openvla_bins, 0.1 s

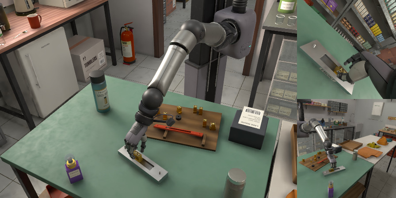R -37 189 922, 5 80 59, -71 45 -55, 16, tips 13 19 105, 13 60 105, 6 36 62, -9 34 55. Base. Camera 749, -5 -80 -59

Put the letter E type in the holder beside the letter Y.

128 126 127 128 128 128 52 128 128 128 128 128 128 128 128 128 128 128 128 128 128 128
